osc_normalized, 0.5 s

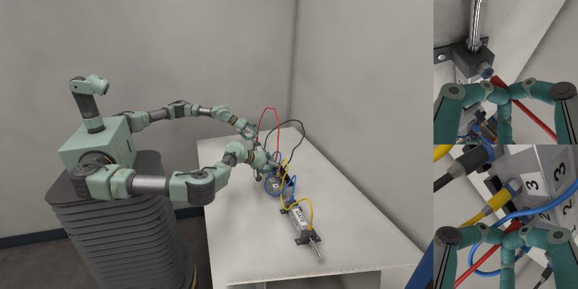R 744 -32 91, 82 18 -54, -41 84 -34, 2, tips 0 -10 133, 4 3 128, -9 8 134. L 743 264 93, 74 -35 -57, 61 70 36, 2, tips 0 11 134, 4 -2 129, -9 -7 135. Base. Camera 419 -860 718, 7 87 -49, 99 -13 -9

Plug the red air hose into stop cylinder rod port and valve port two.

[-0.010, -0.015, -0.112, 0.000, 0.000, 0.000, 1.00, 0.000, 0.019, -0.012, -0.021, -0.013, -0.018, 0.027, -0.014, -0.028, -0.010, 0.007, -0.118, 0.000, 0.000, 0.000, 1.00, 0.000, -0.028, -0.022, -0.023, 0.011, -0.023, 0.024, 0.013, -0.025, 0.000, 0.000, 0.000]
